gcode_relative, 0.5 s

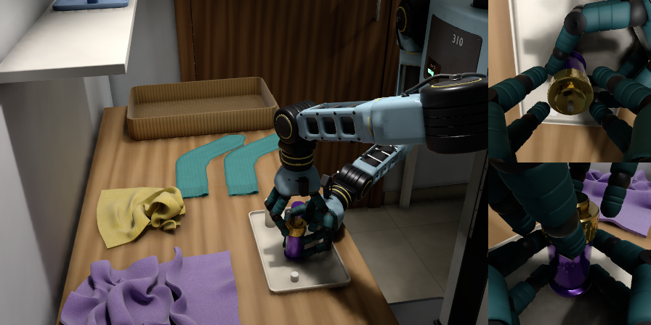R 460 132 817, 75 63 -18, 64 -76 0, 31, tips 19 -24 130, 19 24 131, -19 24 131, -19 -24 131. L 464 133 865, 0 0 -100, -100 -8 0, 38, tips 19 27 131, 19 -27 131, -19 -27 131, -19 27 131. Base. Camera 676 950 1466, -12 -87 -48, -99 15 -3

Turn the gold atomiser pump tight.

T1 G91 G1 X0.0 Y0.0 Z0.0 A0.0 B0.0 C0.0 S16.5
T2 G91 G1 X0.1 Y-0.2 Z-0.1 A0.5 B-0.2 C57.9 S37.2
